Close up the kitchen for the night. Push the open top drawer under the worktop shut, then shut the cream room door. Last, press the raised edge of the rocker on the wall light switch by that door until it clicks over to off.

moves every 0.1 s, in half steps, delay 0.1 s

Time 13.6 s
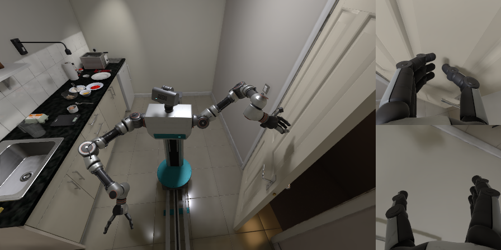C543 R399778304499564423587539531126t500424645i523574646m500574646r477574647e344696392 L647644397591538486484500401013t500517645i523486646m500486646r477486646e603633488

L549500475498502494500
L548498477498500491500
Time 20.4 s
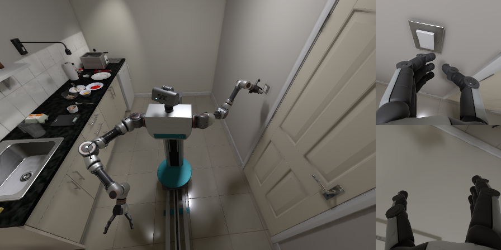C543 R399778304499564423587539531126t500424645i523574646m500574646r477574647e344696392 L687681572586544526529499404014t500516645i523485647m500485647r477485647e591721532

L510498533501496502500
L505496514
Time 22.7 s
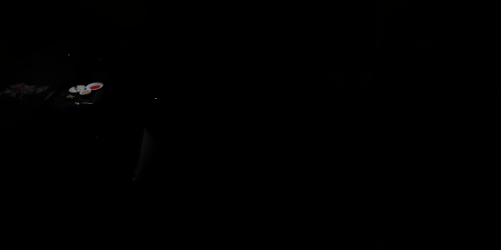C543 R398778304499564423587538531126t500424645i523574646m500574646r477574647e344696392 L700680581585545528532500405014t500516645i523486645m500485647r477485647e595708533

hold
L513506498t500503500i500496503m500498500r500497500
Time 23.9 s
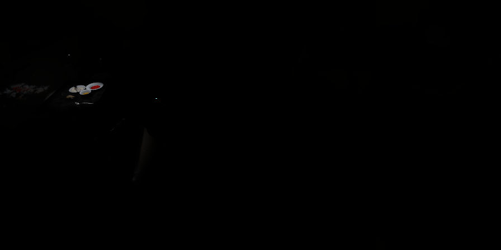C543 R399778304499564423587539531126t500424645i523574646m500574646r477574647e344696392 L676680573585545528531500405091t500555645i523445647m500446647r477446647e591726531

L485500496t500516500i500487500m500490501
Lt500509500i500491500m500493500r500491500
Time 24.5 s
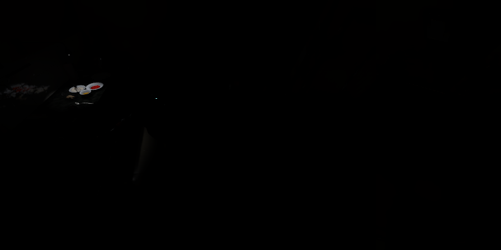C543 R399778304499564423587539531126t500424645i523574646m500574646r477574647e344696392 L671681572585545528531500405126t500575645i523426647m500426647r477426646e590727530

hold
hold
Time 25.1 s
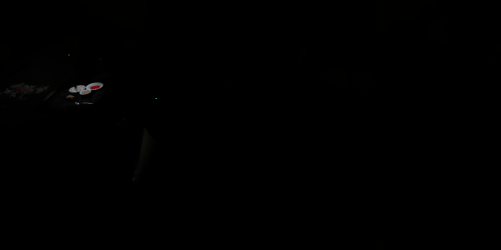C543 R399778304499564423587539531126t500424645i523574646m500574646r477574647e344696392 L671680572585545528531500405126t500576645i523426647m500426647r477426646e590727530

hold
hold
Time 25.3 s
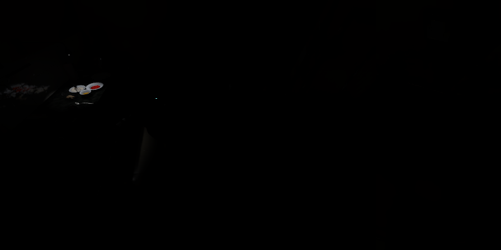C543 R399778304499564423587539531126t500424645i523574646m500574646r477574647e344696392 L671680572585545528531500405126t500576645i523426647m500426647r477426646e590727530

done
